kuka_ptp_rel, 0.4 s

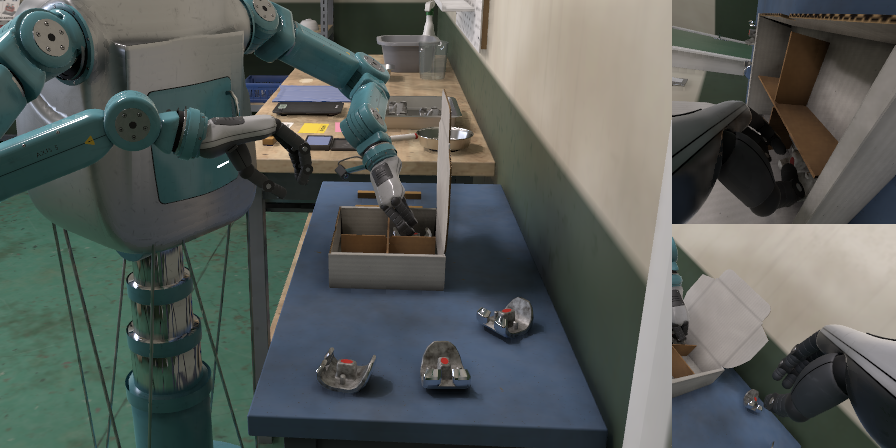R joints 27 60 -25 132 67 -36 2, 439 -144 1103, 37 44 -82, 53 63 57, 19, tips 15 30 125, 21 64 126, 4 64 125. L joints 39 60 -66 127 16 -50 6, 444 216 917, 49 29 -82, -50 87 0, 7, tips 18 -31 107, 18 -62 108, 6 -44 67. Torso joints 365. Base. Camera 1047 -916 1400, -53 77 -34, 83 56 -1

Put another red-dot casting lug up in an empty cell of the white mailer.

R: GRIP(18.4)
L: PTP_REL {A1 5.95, A2 2.42, A3 2.82, A4 6.08, A5 9.23, A6 -6.16, A7 -2.16}
L: GRIP(6.5)
L: SET_thumb({thumb_x 0.0, thumb_y -1.0, thumb_z 0.5})
L: SET_index({index_x 0.5, index_y 1.1, index_z 0.2})
L: SET_middle({middle_x 0.0, middle_y 0.0, middle_z 3.9})
